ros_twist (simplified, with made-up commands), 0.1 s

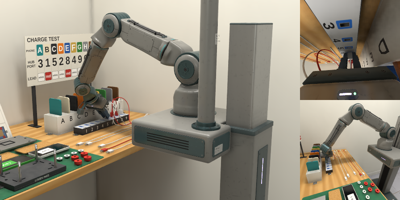R 646 -156 49, 2 -68 -74, 100 4 0, 15. Base. Camera -658 1197 503, 59 -78 -20, -79 -61 0

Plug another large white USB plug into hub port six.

twist: {linear: {x: 0.000, y: 0.000, z: 0.000}, angular: {x: 0.05, y: -0.03, z: -0.01}}
gripper: {position: 0.030}
cmd_vel: {linear: {x: 0.000, y: 0.000}, angular: {z: 0.00}}
